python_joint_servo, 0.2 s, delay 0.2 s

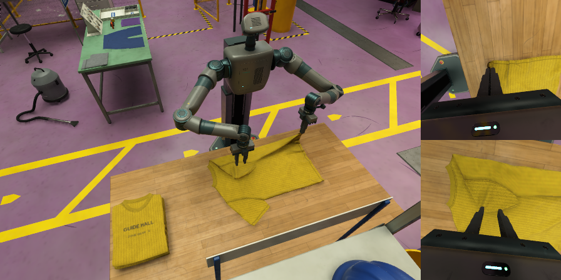R joints 81 46 -88 107 -98 88 -118, 583 -246 123, 0 -1 -100, 0 100 -1, 40. L joints 49 46 -51 130 -110 112 160, 474 241 121, 6 0 -100, 100 0 6, 2. Torso joints 735. Base. Camera 1304 -606 1248, -64 16 -75, 29 96 -4
right.servo_j([1.415, 0.800, -1.535, 1.873, -1.708, 1.534, -2.063])
right.gripper.move(0.040)
left.servo_j([0.861, 0.798, -0.882, 2.270, -1.928, 1.947, 2.791])
left.gripper.move(0.002)
torso.move(0.735)
base.move(0.000, 0.000, 0.000)

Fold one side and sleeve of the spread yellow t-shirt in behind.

right.servo_j([1.414, 0.800, -1.535, 1.873, -1.709, 1.533, -2.063])
left.servo_j([0.805, 0.834, -0.933, 2.316, -2.153, 1.829, 2.764])
left.gripper.move(0.004)
